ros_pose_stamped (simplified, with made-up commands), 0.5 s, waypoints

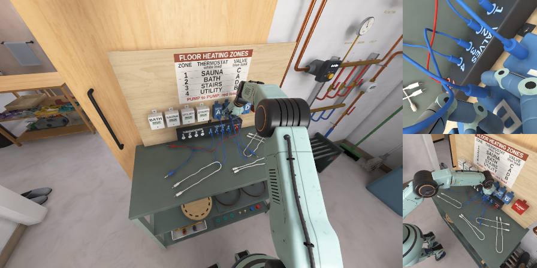R 692 -199 182, 39 1 -92, 92 1 39, 45, tips 0 29 103, 25 11 143, -30 18 143. Base. Camera 53 186 685, 72 -21 -66, -29 -96 0
pose: {position: {x: 0.6920, y: -0.1993, z: 0.1815}, orientation: {x: 0.688, y: 0.698, z: 0.143, w: 0.136}}
gripper: {position: 0.0446}
thumb: {thumb_x: 0.0000, thumb_y: 0.0286, thumb_z: 0.1028}
index: {index_x: 0.0247, index_y: 0.0108, index_z: 0.1434}
middle: {middle_x: -0.0304, middle_y: 0.0182, middle_z: 0.1434}
base: {forward: 0.0000, left: 0.0000, turn_left: 0.000}

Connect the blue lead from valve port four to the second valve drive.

pose: {position: {x: 0.6775, y: -0.1979, z: 0.1861}, orientation: {x: 0.696, y: 0.693, z: 0.134, w: 0.131}}
gripper: {position: 0.0364}
thumb: {thumb_x: 0.0000, thumb_y: 0.0286, thumb_z: 0.1019}
index: {index_x: 0.0221, index_y: 0.0119, index_z: 0.1459}
middle: {middle_x: -0.0216, middle_y: 0.0122, middle_z: 0.1468}
base: {forward: -0.0008, left: 0.0005, turn_left: 0.000}
